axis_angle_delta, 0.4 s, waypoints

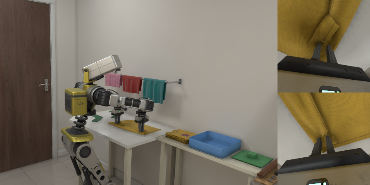R 463 -58 24, 0 0 -100, 100 8 0, 16. L 399 224 26, 0 0 -100, -97 -25 0, 20. Base. Camera -672 -1644 649, 56 81 -16, 83 -56 4

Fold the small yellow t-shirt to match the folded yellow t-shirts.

right position: 0.0 0.0 -0.2
left position: 0.0 0.0 -0.1; rotation: 0.02 0.35 0.94 0.2
base: 0.0 0.0 0.0
